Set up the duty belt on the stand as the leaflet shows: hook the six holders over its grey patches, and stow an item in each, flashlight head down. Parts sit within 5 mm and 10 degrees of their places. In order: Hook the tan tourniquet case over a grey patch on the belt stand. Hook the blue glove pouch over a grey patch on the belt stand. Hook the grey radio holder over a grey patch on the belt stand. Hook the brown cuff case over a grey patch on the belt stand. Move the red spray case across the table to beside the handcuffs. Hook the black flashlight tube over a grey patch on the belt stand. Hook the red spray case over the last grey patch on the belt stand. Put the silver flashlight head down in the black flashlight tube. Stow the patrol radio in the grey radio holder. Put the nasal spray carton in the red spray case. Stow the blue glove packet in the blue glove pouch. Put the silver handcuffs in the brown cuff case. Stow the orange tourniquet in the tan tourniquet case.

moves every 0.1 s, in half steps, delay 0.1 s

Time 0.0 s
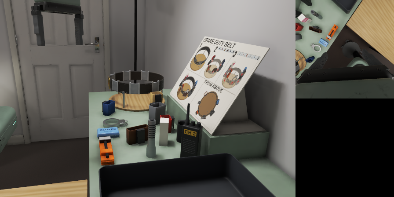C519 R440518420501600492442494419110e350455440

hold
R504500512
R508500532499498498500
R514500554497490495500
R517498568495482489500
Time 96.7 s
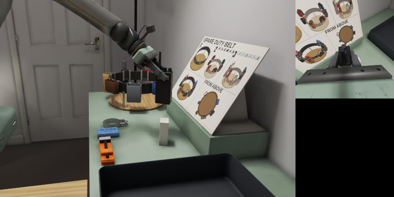C519 R514547467574564481474502404034e397468446

R448474608500482500500
R446474609502482499500
R446474609502482499500
R444476610502482499500
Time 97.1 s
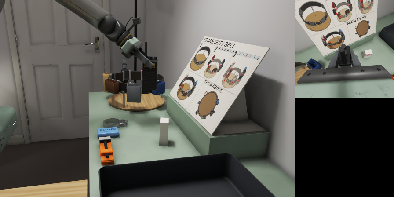C519 R502541492576564492487503401034e389465451

R447482606500484500500
R453488592500490500500
R461496576500494500500
R472504555e508506512
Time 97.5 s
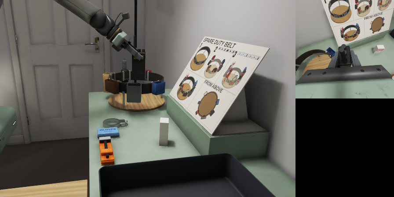C519 R491539512577564498496502400034e387464456

R482508534e510506506
R492506515e505502504
Re499500503
hold
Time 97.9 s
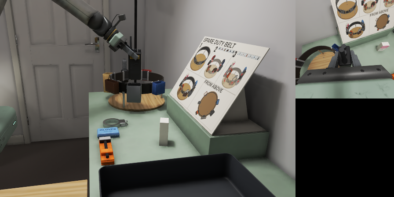C519 R489541517577564499496502400034e388465457

hold
R496514506
R494530510
R495534507
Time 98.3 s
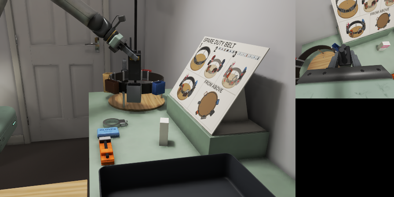C519 R488544518577564499496503400034e389466458

R496530502
R500530500501500502500
R500532500
R500540500
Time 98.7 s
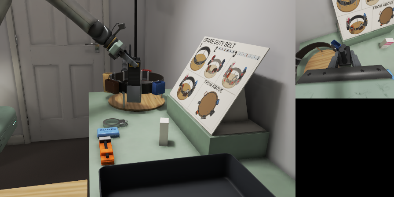C519 R488551518576565499496503400034e392468460

R498548501
R500552500
R498552501
R498542501
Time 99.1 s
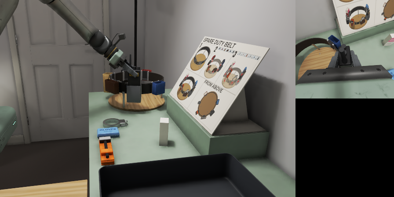C519 R488563519576565499496503400034e397471463

R499528498
R499514498
hold
hold
